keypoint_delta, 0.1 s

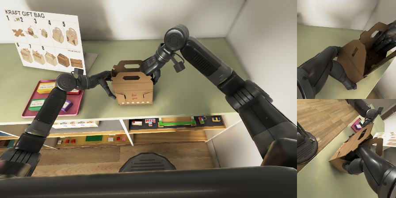R 16 459 366, 12 99 5, -98 13 -17, 0, tips 16 39 124, 20 51 125, 3 50 123, -12 49 122, -28 50 109. L -140 506 383, 80 57 -19, -23 -1 -97, 96, tips 14 20 119, 19 -111 121, 4 -109 123, -12 -106 122, -28 -104 102. Base. Head -2 57. Camera 1389, 0 85 52, 100 0 0

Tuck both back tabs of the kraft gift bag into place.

R499501501501500497501501498t502526488i499486493m501494496r500500500l502499499 L502499499501501502501499502t501497501i501503501m500500500r500500499l500500500 B500500500
